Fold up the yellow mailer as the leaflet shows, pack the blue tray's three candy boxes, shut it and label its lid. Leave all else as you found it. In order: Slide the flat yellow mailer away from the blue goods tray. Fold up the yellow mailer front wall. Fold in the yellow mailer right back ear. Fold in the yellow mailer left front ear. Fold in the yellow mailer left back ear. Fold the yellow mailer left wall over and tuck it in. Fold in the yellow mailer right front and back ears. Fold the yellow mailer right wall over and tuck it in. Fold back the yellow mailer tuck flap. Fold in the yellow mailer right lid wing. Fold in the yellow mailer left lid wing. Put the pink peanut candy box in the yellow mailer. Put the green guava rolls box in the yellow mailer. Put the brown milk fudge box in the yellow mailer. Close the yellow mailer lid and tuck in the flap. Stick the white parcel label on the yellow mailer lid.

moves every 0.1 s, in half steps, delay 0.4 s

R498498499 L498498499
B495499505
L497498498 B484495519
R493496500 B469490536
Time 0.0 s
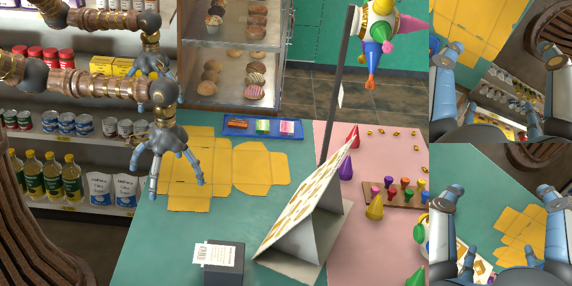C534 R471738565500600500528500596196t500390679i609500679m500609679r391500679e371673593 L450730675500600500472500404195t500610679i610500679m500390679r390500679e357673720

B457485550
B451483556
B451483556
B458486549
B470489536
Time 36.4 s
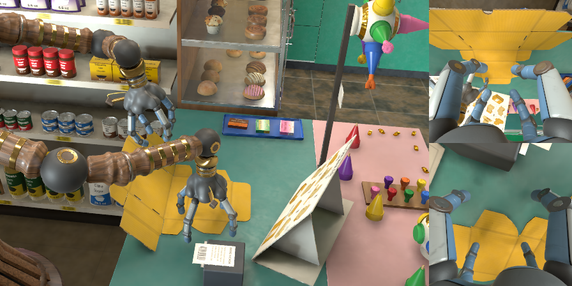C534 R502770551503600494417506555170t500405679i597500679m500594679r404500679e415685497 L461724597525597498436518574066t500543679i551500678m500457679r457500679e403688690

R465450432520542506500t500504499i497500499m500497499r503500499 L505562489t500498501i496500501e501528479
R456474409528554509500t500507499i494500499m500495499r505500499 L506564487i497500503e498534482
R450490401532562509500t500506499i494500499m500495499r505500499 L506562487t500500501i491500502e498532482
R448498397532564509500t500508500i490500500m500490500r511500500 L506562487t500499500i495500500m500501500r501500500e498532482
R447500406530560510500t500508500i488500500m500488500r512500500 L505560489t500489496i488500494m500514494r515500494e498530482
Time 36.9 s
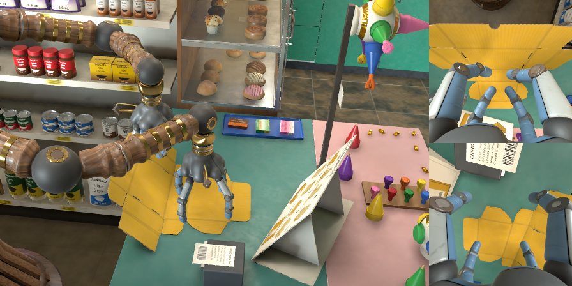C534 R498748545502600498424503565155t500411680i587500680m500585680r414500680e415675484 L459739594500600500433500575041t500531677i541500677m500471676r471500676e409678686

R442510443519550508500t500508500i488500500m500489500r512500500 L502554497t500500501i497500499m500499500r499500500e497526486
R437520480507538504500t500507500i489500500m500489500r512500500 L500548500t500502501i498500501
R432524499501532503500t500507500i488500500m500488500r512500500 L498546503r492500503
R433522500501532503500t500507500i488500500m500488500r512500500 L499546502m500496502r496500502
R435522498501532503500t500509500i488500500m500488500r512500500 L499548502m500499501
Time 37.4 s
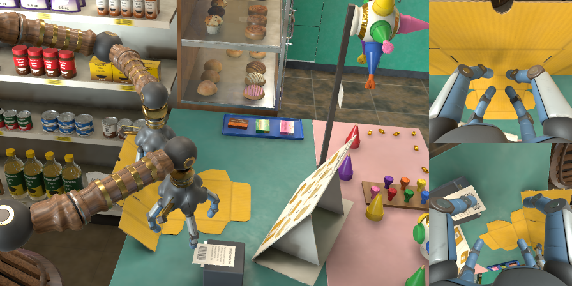C534 R485746520503597524471478593135t500421679i576500679m500575679r425500679e395688453 L461757591500600500433500575033t500527677i532500676m500475676r475500676e409687682

R430522502500532500500t500512500i488500500m500488500r512500500 L497546501
R416518526501534498500t500512500i487500500m500487500r513500500e446548488 L497538501e497514491
R403510554501534498500t500512500i487500500m500487500r513500500 L497528501e500508493
R396508568501534496500t500512500i487500500m500487500r513500500 L497526501
R397512574500536493500t500513500i494500500m500494500r506500500 L499526502
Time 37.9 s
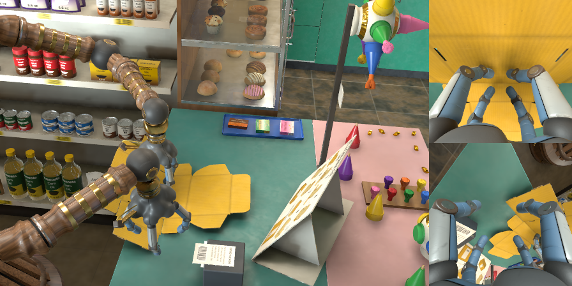C534 R467752519510597524503476597106t500433679i558500679m500558679r442500679e378702443 L461771591500600500434500575045t500532679i532500679m500468679r468500679e406694680

R402514584499538490500t500513500i495500500m500495500r505500500 L499514502
R410518594497538486500t500506498i490500497m500490497r510500497
R418520604496538483500t500514494i475500490m500475490r524500490
R424520610496538481500t500501500i499500500m500499500r501500500
R430522612494536480500t500507499i495500498m500495498r505500498
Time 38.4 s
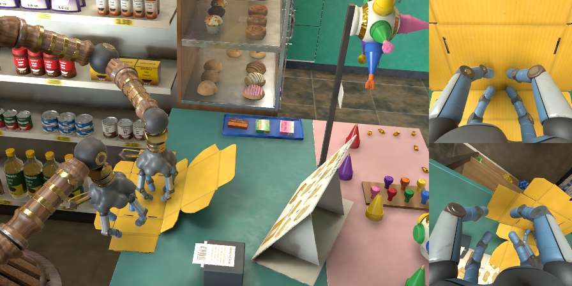C534 R440756534524595519535473590070t500453679i542500679m500542679r458500679e362718443 L461778591500600500433500575044t500532679i532500679m500468679r468500679e405697679

R436522609494532480500t500497503i513500505m500514505r487500505
R450524606496524483500 Lt500501501
R468526604498516484500
R484528604499508487500e522518598 Li500500501m499499501
R493530605499502490500e522510591 Lt500502501
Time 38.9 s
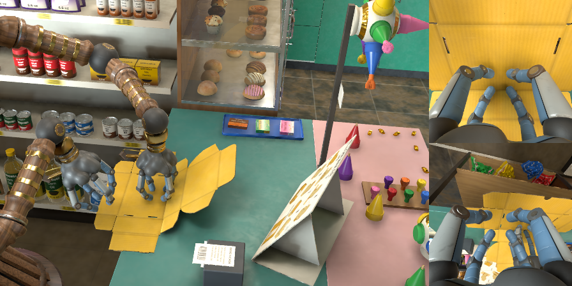C534 R420761563545589503559468574048t500463677i531500676m500531676r469500676e361736465 L461778591500600500433500575044t500532679i532500679m500468679r468500679e405697678

R500522574500500493500
R501508527
R503500502
hold
hold
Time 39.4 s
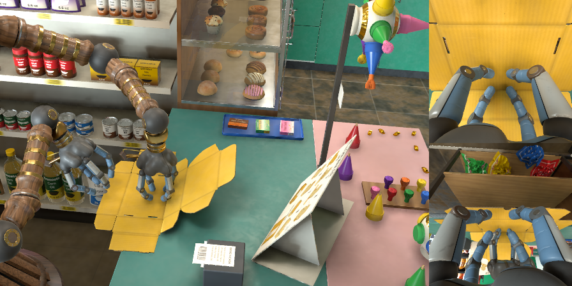C534 R413769592555584495564462567060t500461678i539500679m500540679r461500679e367744495 L461778591500600500433500575044t500532679i532500679m500468679r468500679e406697678

Lt500503501
hold
R502498497 L497510501500500500500m499498501
Lr499499501
hold
R498498499
